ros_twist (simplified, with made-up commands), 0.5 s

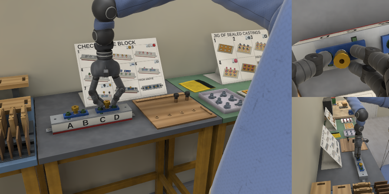R 735 2 90, 1 0 -100, 63 78 0, 28, tips 0 -26 177, 15 25 178, -15 25 178. Camera -52 579 520, 65 -65 -39, -71 -70 0

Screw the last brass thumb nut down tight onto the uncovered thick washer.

twist: {linear: {x: 0.004, y: -0.002, z: 0.000}, angular: {x: -0.02, y: 0.01, z: 1.82}}
gripper: {position: 0.028}
thumb: {thumb_x: 0.000, thumb_y: 0.000, thumb_z: 0.000}
index: {index_x: 0.000, index_y: 0.000, index_z: 0.000}
middle: {middle_x: 0.000, middle_y: 0.000, middle_z: 0.000}
